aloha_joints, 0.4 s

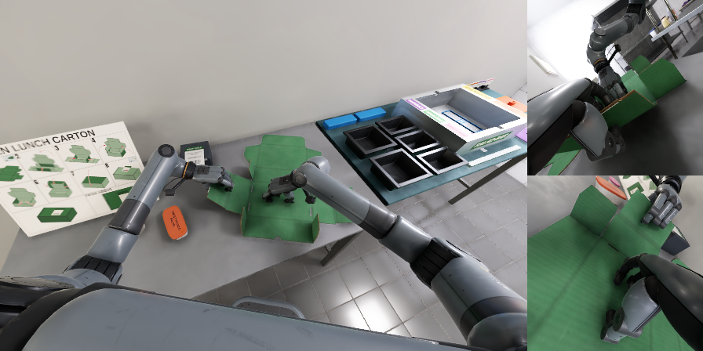R joints 35 30 -53 93 67 -60 -38, 504 8 802, 0 -2 -100, 5 100 -2, 26, tips 17 16 108, 27 74 108, 6 44 75, -13 40 66. L joints 8 32 -2 92 96 -83 -77, 492 200 852, 5 -48 -88, -10 87 -48, 2, tips 18 -31 106, 25 -56 104, 6 -44 69, -13 -42 62. Torso joints 698. Base. Head 8 52. Camera 120 12 1446, 61 9 -79, 14 -99 0
[0.135, 0.557, -0.033, 1.613, 1.681, -1.450, -1.348, 0.02, 0.018, -0.031, 0.106, 0.025, -0.056, 0.104, 0.006, -0.044, 0.069, -0.013, -0.042, 0.062, 0.606, 0.531, -0.924, 1.627, 1.164, -1.043, -0.657, 0.27, 0.017, 0.016, 0.108, 0.027, 0.074, 0.108, 0.006, 0.044, 0.075, -0.013, 0.040, 0.066, 0.698, 0.000, 0.000, 0.000, 0.141, 0.909]

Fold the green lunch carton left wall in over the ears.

[0.209, 0.612, -0.208, 1.854, 1.428, -1.401, -0.988, 0.12, 0.018, -0.026, 0.108, 0.026, -0.065, 0.109, 0.006, -0.044, 0.074, -0.013, -0.039, 0.068, 0.607, 0.518, -0.941, 1.597, 1.150, -1.037, -0.660, 0.36, 0.016, 0.015, 0.108, 0.028, 0.091, 0.113, 0.006, 0.044, 0.075, -0.013, 0.040, 0.066, 0.697, 0.000, 0.000, -0.001, 0.141, 0.909]
